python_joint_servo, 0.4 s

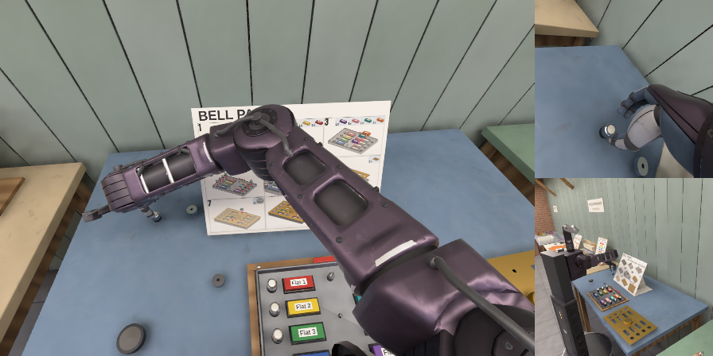R joints 86 0 -111 77 50 -66 95, 553 111 49, 0 0 -100, 100 0 0, 33, tips 13 16 105, 20 62 105, 5 62 105, -9 34 55, -18 33 50. Torso joints 695. Base. Camera 124 -29 563, 61 -24 -76, -36 -93 0
arm.servo_j([1.498, -0.008, -1.943, 1.344, 0.878, -1.148, 1.650])
arm.gripper.move(0.033)
arm.move_thumb(0.013, 0.016, 0.105)
arm.move_index(0.020, 0.062, 0.105)
arm.move_middle(0.005, 0.062, 0.105)
arm.move_ring(-0.009, 0.034, 0.055)
arm.move_little(-0.018, 0.033, 0.050)
torso.move(0.695)
base.move(0.000, 0.000, 0.000)

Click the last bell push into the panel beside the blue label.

arm.servo_j([1.433, -0.022, -1.965, 1.304, 0.821, -1.121, 1.672])
arm.gripper.move(0.017)
arm.move_thumb(0.013, 0.026, 0.105)
arm.move_index(0.020, 0.053, 0.105)
arm.move_middle(0.005, 0.054, 0.105)
arm.move_little(-0.018, 0.033, 0.051)
